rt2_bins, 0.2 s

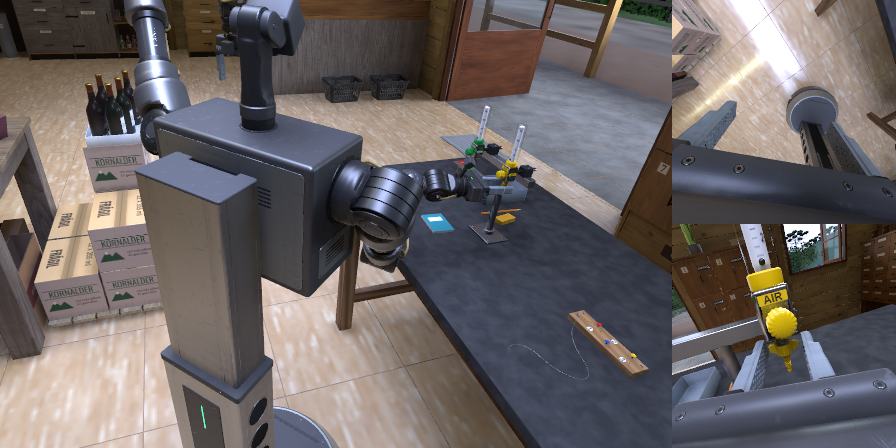R 692 -379 233, 58 -82 0, -82 -58 0, 41. L 475 419 435, 0 0 -100, 0 -100 0, 110. Base. Camera -572 -505 820, 74 39 -54, 50 -86 6

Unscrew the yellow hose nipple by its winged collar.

0 128 128 129 129 129 140 155 128 128 128 128 128 128 0 128 128 128
